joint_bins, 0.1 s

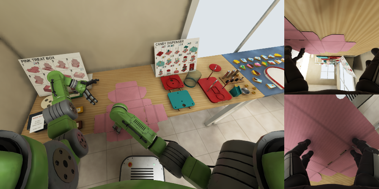R joints -51 -21 69 51 32 -112 -52, 366 129 875, 14 6 -99, -75 66 -6, 109, tips 18 -63 147, 18 62 147, -18 62 147, -18 -62 147. L joints 34 33 35 19 90 -131 -151, 584 337 953, 13 -70 -71, 98 18 -1, 126, tips 18 100 127, 18 -101 130, -18 -101 130, -18 100 130. Torso joints 767. Base. Head 0 55. Camera 106 3 1603, 57 0 -82, 0 -100 0

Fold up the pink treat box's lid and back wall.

128 128 128 128 128 128 128 222 128 128 128 128 128 128 128 128 128 128 128 128 128 129 126 128 129 129 126 255 128 128 128 128 128 128 128 128 128 128 128 128 128 128 128 128 128 128
